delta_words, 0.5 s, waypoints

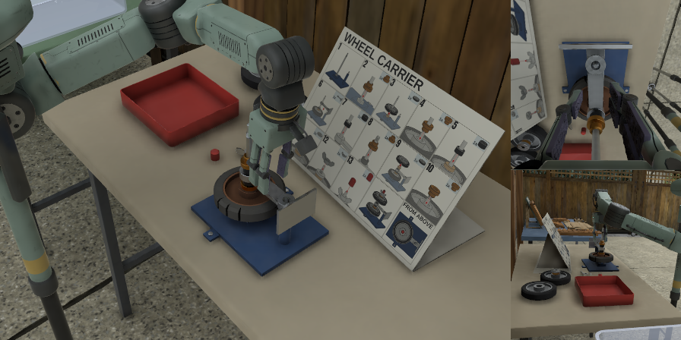R 30 764 864, -7 99 8, -78 0 -63, 42. Base. Camera 915, 0 66 75, 100 0 0

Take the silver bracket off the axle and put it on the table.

R down 36 B500500500
